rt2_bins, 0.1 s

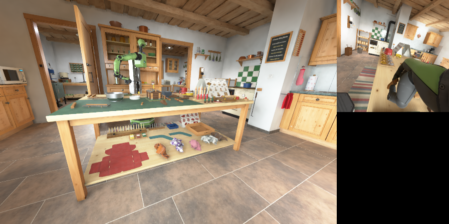R 141 -499 920, 12 45 -88, 88 37 31, 3, tips 18 34 106, 18 57 108, 6 45 63, -10 43 55. Base. Camera 1346 -1952 988, -34 90 -27, 93 36 2

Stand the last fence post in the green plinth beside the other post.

0 128 128 120 119 129 127 255 128 128 128 128 128 128 128 128 128 128 128 128 128 128 128
